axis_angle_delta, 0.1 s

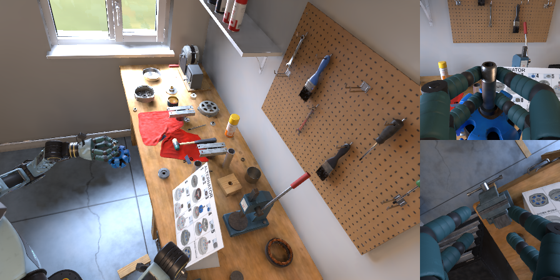R 363 -463 371, 0 0 -100, 82 58 0, 42, tips 19 -29 131, 19 29 131, -19 29 131, -19 -29 131. L 543 59 407, 82 -57 0, -57 -82 0, 8, tips 18 11 130, 19 -13 131, -19 -14 131, -19 12 130. Base. Camera 178 -584 1281, 59 35 -72, 66 -73 19

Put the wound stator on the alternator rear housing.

right position: -0.2 0.3 0.2; gripper: 4.2; thumb: 0.0 0.0 0.0; index: 0.0 0.0 0.0; middle: 0.0 0.0 0.0; ring: 0.0 0.0 0.0
left position: -0.2 0.3 0.4; rotation: -0.57 -0.82 -0.05 0.6; gripper: 0.0; thumb: 0.0 -2.2 -1.2; index: 0.0 3.5 -2.3; middle: 0.0 3.6 -2.3; ring: 0.0 -3.3 -2.2
base: 0.5 -0.6 0.2
